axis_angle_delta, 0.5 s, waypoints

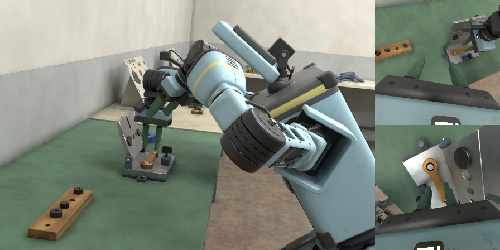R 532 24 87, 2 1 -100, 99 -16 2, 30. L 474 230 241, 56 -31 -77, -49 -87 -1, 60. Base. Camera 264 1355 473, 11 -97 -22, -99 -14 9

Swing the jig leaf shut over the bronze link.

right position: 1.7 -2.0 8.5; rotation: 0.08 -0.02 -1.00 34.4; gripper: 4.7
left position: 0.0 0.0 0.0
base: 0.0 0.0 0.0
